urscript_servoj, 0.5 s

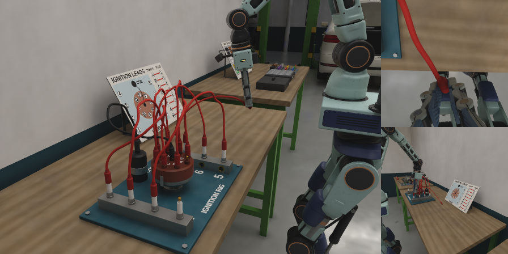R joints -16 16 10 119 -2 56 10, 343 154 1032, -18 -6 -98, 31 -95 1, 15. Torso joints 416. Base. Camera 92 1185 1328, 39 -85 -36, -91 -42 0
servoj([-0.2838, 0.2762, 0.1775, 2.0794, -0.0299, 0.9843, 0.1677])
rq_move(228)
set_torso([0.416])
set_base([0.000, 0.000, 0.0000])

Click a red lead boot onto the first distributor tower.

servoj([-0.6410, 0.2139, 0.2463, 2.0997, -0.1688, 0.7721, 0.8811])
rq_move(241)
